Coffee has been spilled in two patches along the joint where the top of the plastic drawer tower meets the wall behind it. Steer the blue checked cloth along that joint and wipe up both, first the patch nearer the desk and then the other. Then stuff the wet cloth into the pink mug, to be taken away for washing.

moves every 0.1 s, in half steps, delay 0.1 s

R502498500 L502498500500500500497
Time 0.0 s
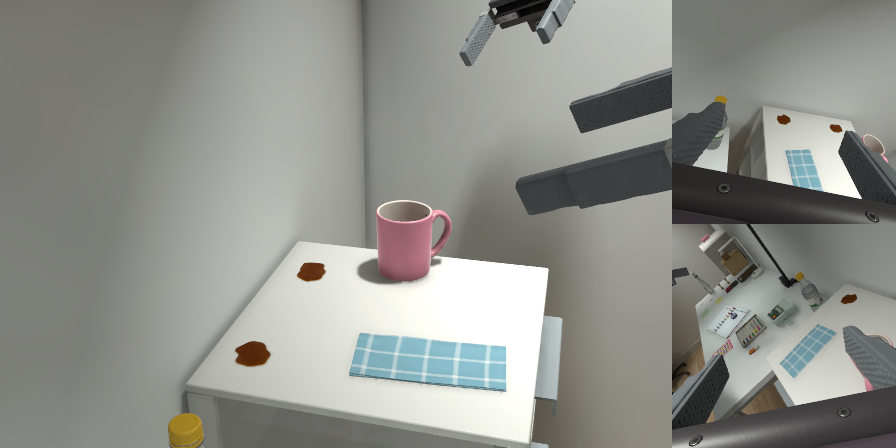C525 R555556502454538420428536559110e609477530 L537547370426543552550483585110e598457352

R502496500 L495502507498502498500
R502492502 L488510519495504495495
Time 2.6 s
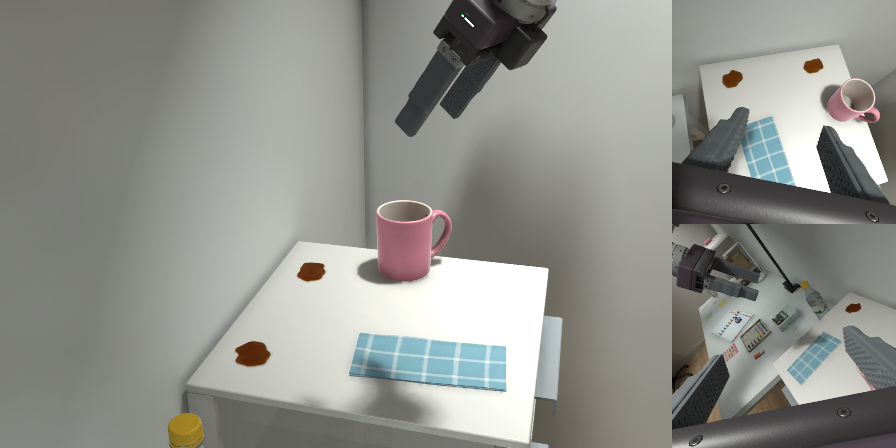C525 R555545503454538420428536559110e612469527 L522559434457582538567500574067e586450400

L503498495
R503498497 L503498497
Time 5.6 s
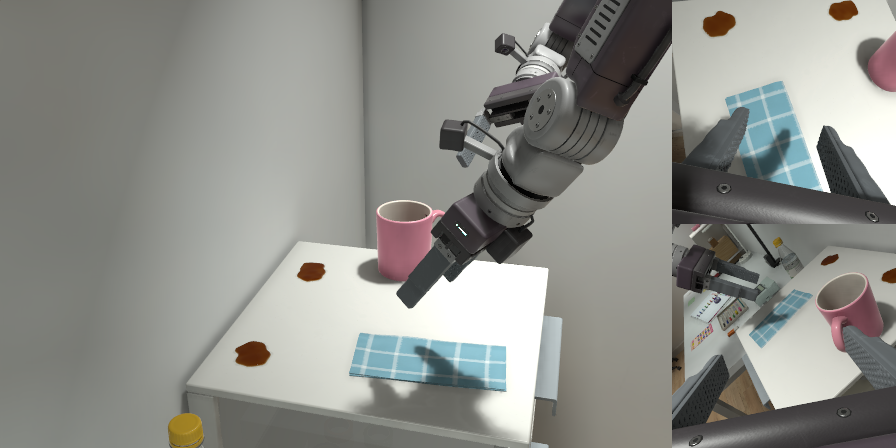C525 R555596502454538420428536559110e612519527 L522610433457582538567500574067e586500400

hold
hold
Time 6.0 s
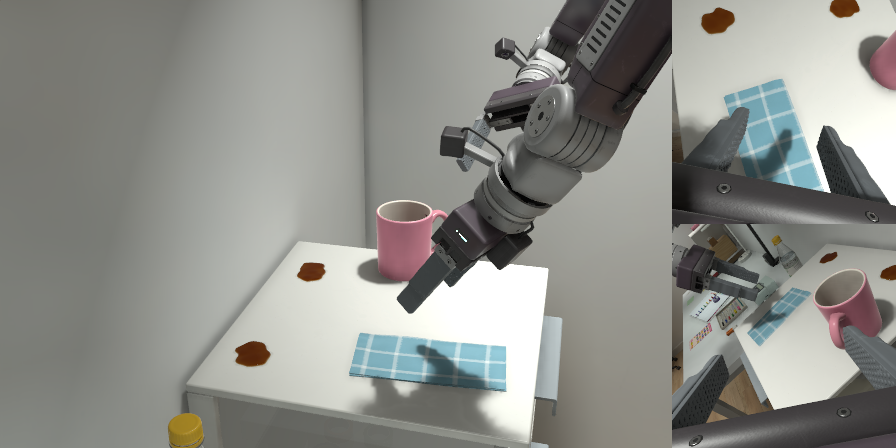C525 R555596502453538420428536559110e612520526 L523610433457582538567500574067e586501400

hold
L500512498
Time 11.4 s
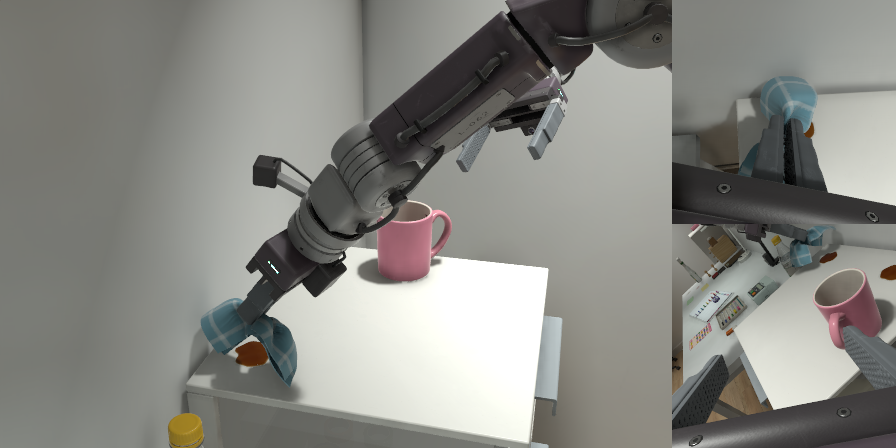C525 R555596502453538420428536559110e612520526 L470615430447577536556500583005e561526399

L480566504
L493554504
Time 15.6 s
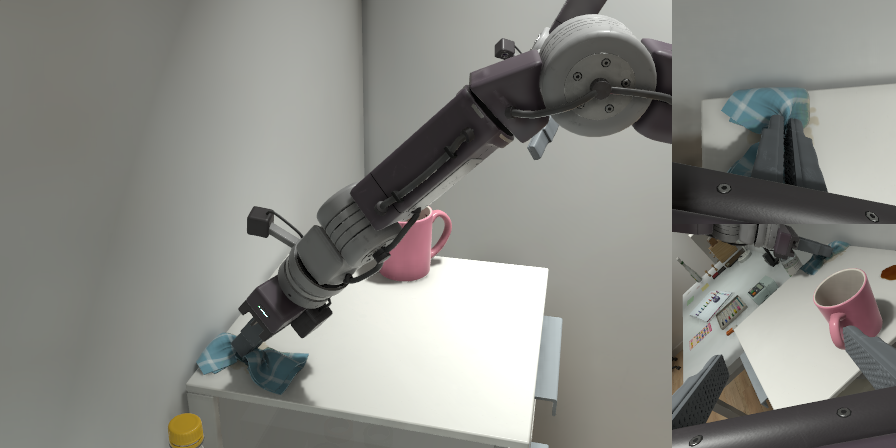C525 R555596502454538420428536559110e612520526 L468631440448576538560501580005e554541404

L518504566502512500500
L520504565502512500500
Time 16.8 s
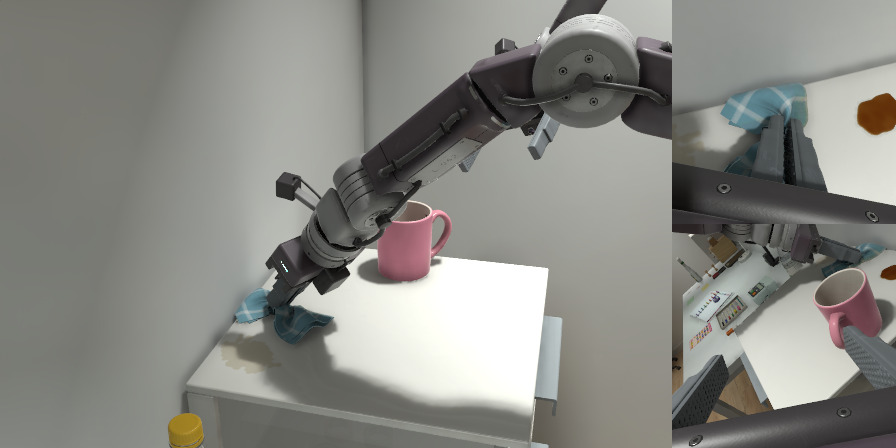C525 R555596502454538420428536559110e612520526 L476631465455576547572500569005e557543416

hold
hold
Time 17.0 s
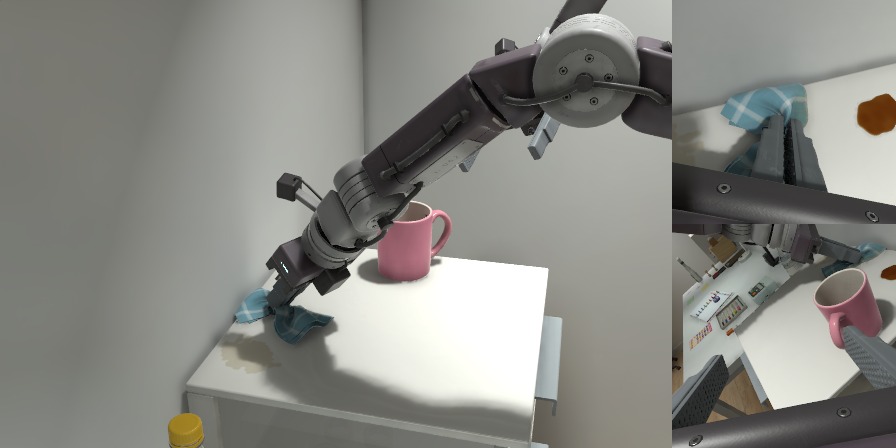C525 R555596502454538420428536559110e612520526 L476631465455576547572500569005e557543415

hold
L502506508
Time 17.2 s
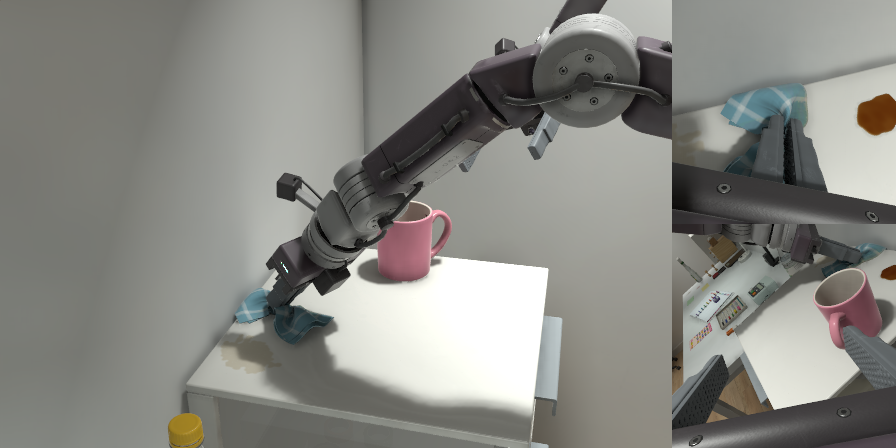C525 R555596502454538420428536559110e612520526 L476631465455576547572500569005e557543415

L498504519502504500500
L497504533502506502500
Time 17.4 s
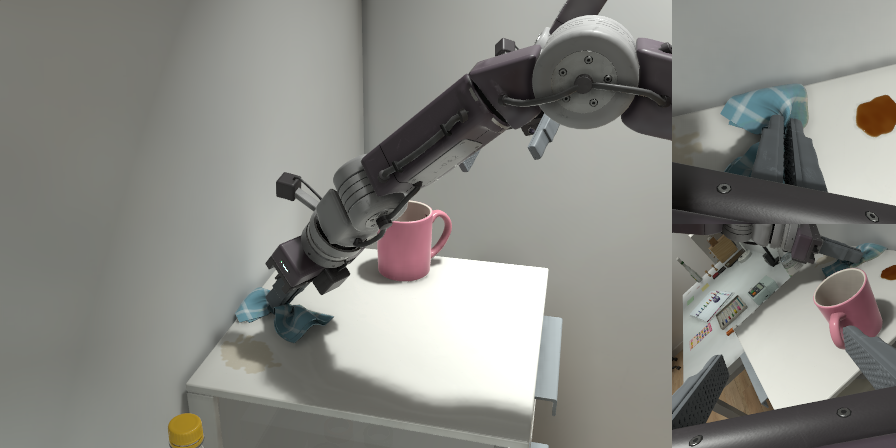C525 R555596502453538420428536559110e612520526 L476631467455576547573500569005e556544416

L498504546502508502500
L502504557505510503500
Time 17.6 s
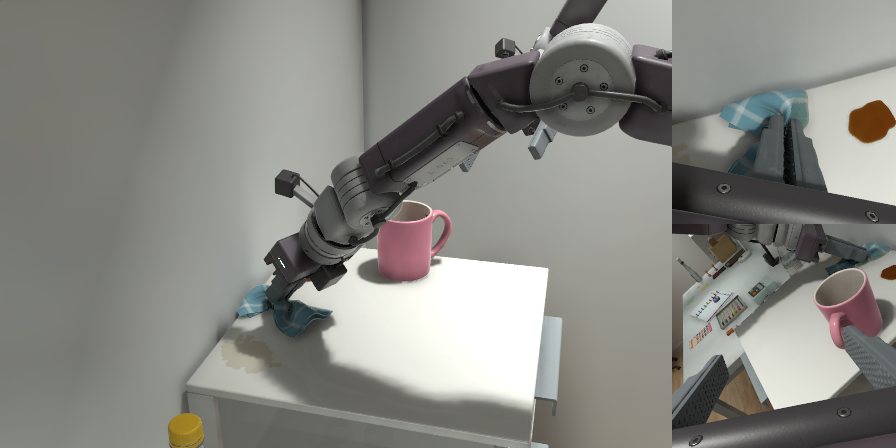C525 R555596502453538420428536559110e612520526 L475631470455575549574500568005e556545417

L510504565505512503500
L517504570507514505500
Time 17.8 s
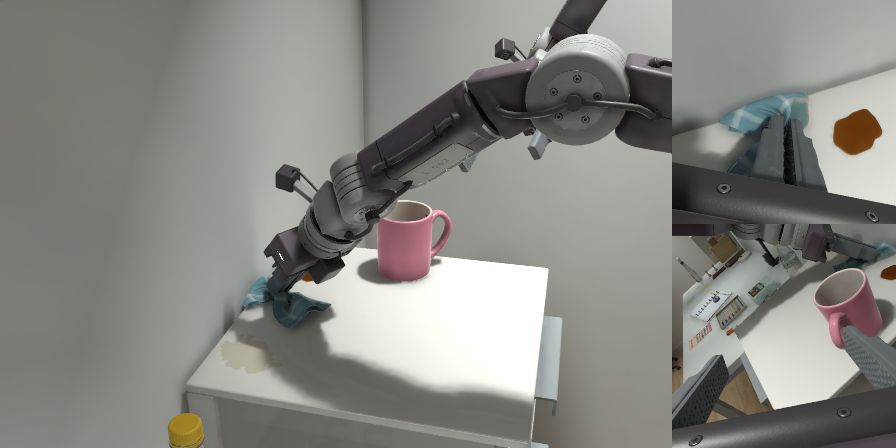C525 R555596502454538420428536559110e612520526 L476631478457574552577500564005e557550420

L522504571507514505500
L522504565507516505500
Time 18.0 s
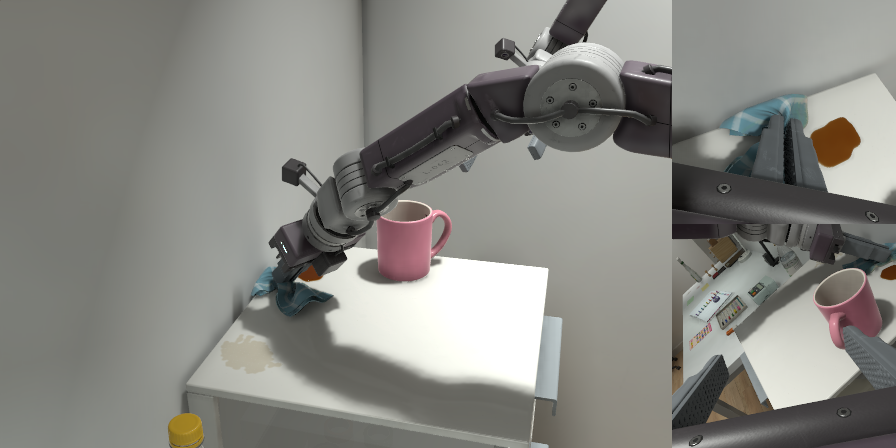C525 R555596502454538420428536559110e612520526 L477631483458572555579500561005e557551422

L523504550507520503500
L522504536506522501500
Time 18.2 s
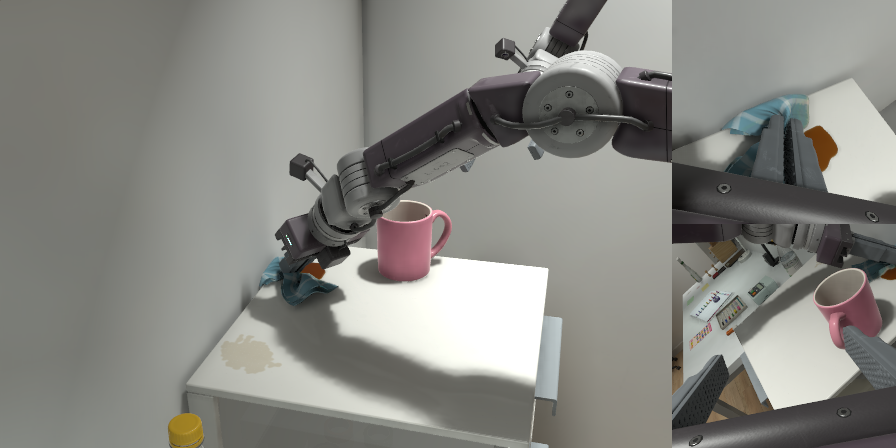C525 R555596502453538420428536559110e612520526 L479631490460570559583501556005e558553424

L521504532506522501500
L524504534507524503500
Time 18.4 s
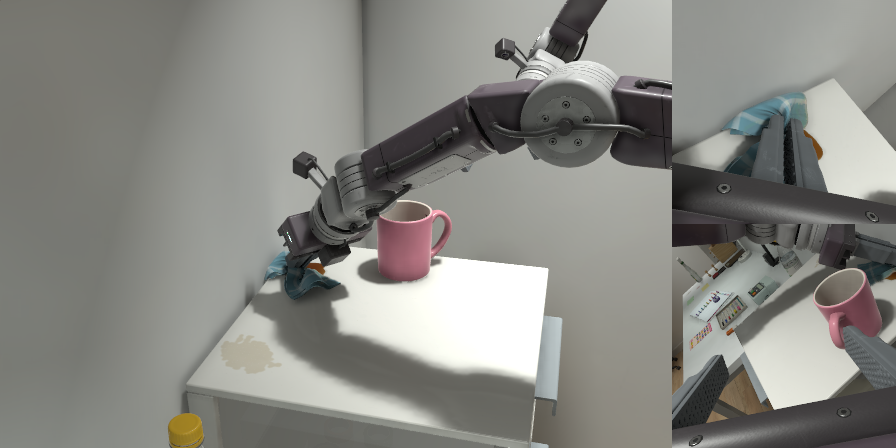C525 R555596502453538420428536559110e612520526 L482631494465568564588500548005e557557425

L533504540507528503500
L539504537507528503500
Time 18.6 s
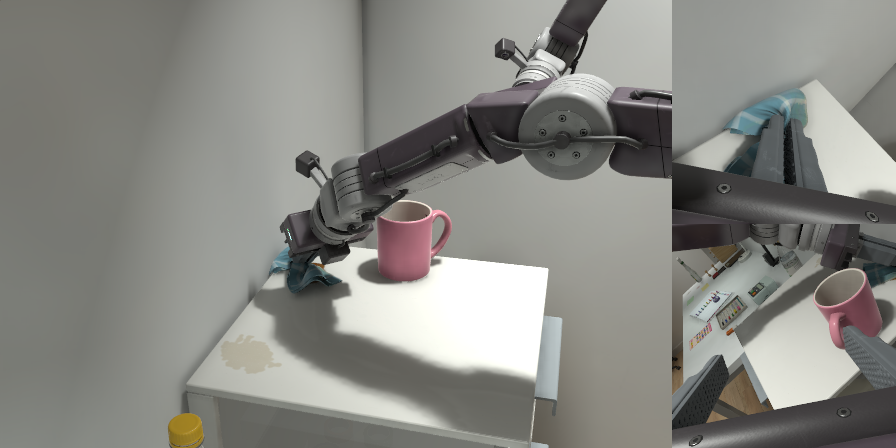C525 R555596502454538420428536559110e612520526 L484631498470566569592500539005e557561425

L537504529506524501500
L529504512
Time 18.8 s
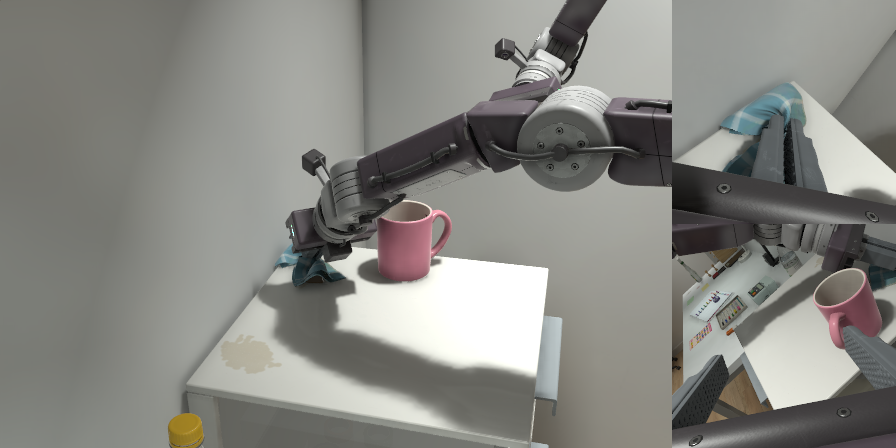C525 R555596502454538420428536559110e612520526 L487631501474565571594501533005e557562425

L517504492497500497500
L509506474493488495500
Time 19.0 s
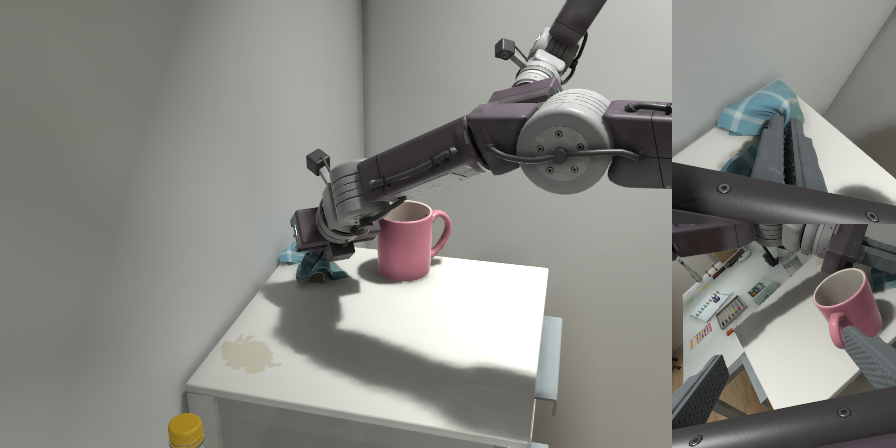C525 R555596502454538420428536559110e612520526 L489631502477564573595500530005e557563425

L509506457489478494500
L512506444486472493500
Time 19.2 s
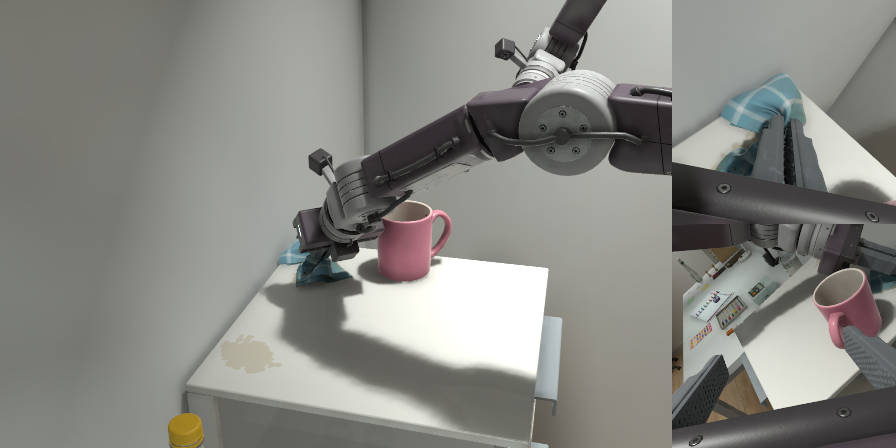C525 R555596503453538420428536559110e612520526 L489631499473566570593500536005e558558425

L516506435486470493500
L512508434489470494500
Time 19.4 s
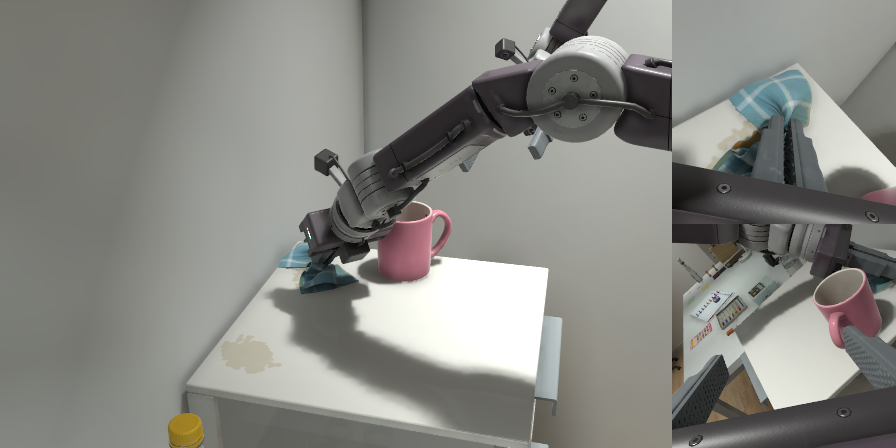C525 R555596503454538420428536559110e612520526 L490631494468570564589499545005e559550425

L501508440490474494500
L490506453493482495500
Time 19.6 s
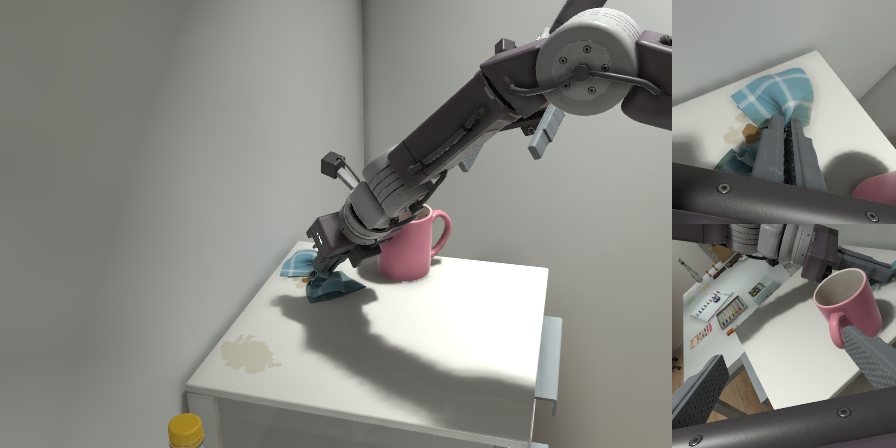C525 R555596502454538420428536559110e612520526 L491631486462573557583500556005e561541424

L478508466495488497500
L472506486498494498500
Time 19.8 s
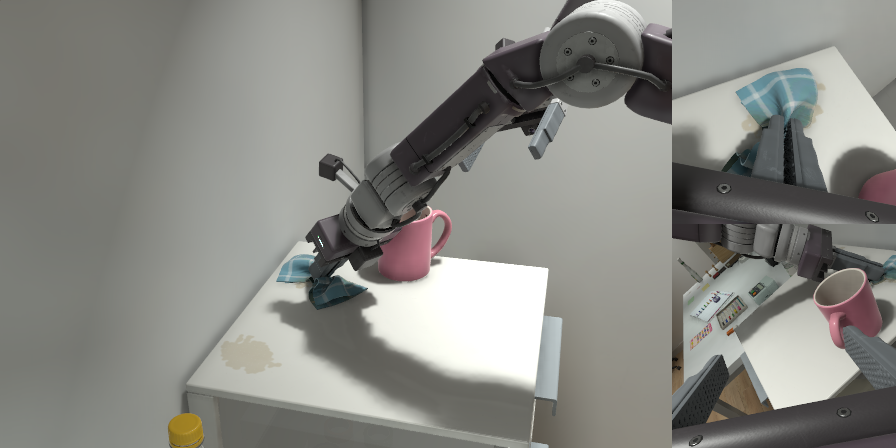C525 R555596502454538420428536559110e612520526 L489631484461574555581499559005e561541424

L473506506500500502500
L479506525503506503500
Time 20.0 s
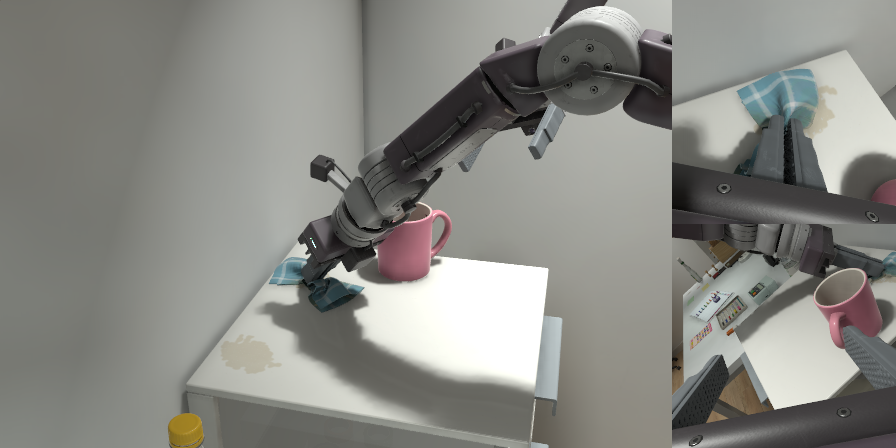C525 R555596502453538420428536559110e612520526 L486631483460574554580500560005e560543423

L486504540505512503500
L496504548507518505500
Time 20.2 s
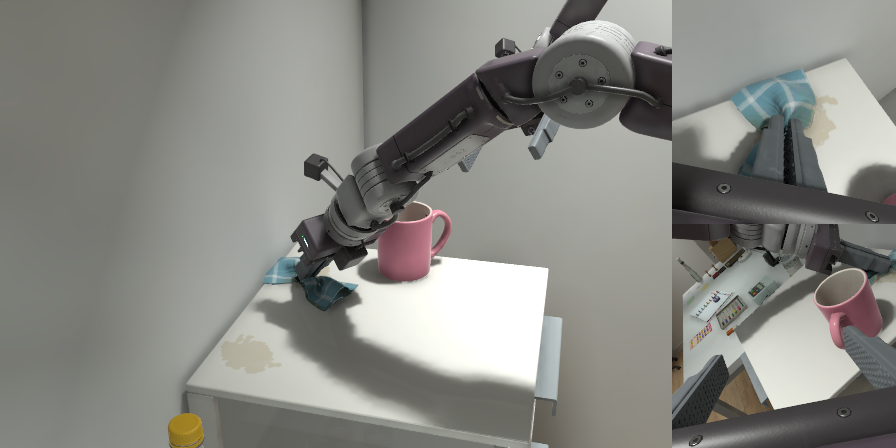C525 R555596502454538420428536559110e612520526 L484631486461573556582500557005e559546424

L507504552509526504500
L517504550509530502500
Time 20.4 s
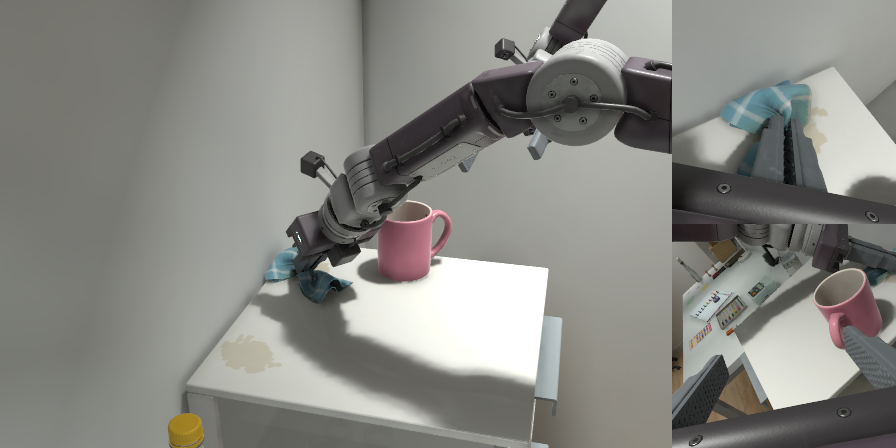C525 R555596502454538420428536559110e612520526 L484631491464571560586500551005e559550425

R502498498 L526504543507530503500
L528504535506526501500
